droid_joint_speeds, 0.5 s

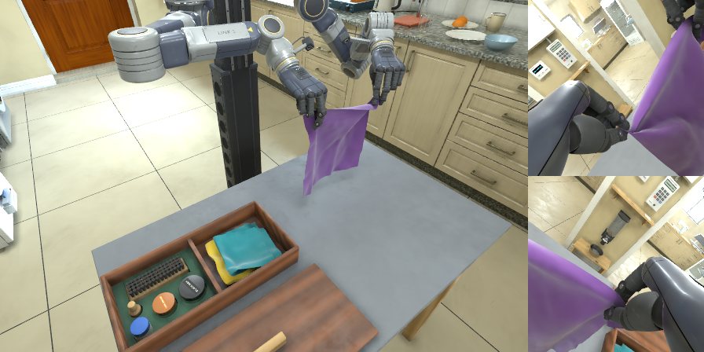R joints 38 92 -91 122 38 -80 85, 479 -83 284, 27 2 -96, 96 8 27, 0, tips 15 40 126, 24 48 125, 9 51 127, -10 43 56, -22 42 51. L joints 64 44 -66 121 54 -67 -1, 481 137 282, 32 -24 -92, -75 52 -40, 0, tips 16 -44 125, 25 -53 126, 5 -45 124, -10 -43 56, -22 -42 51. Torso joints 636. Base. Camera 954 -519 654, -65 39 -65, 53 85 -3

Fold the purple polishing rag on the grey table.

[-0.06, 0.01, 0.01, -0.44, 0.16, 0.28, -0.27, 1.00, 0.000, 0.000, 0.000, 0.000, 0.000, 0.000, 0.000, 0.000, 0.000, 0.000, 0.000, 0.000, 0.000, 0.000, 0.000, -0.19, 0.12, 0.12, -0.59, 0.58, 0.32, -0.73, 1.00, 0.000, 0.000, 0.000, 0.000, 0.000, 0.000, 0.000, 0.000, 0.000, 0.000, 0.000, 0.000, 0.000, 0.000, 0.000, -0.003, 0.000, 0.000, 0.000]
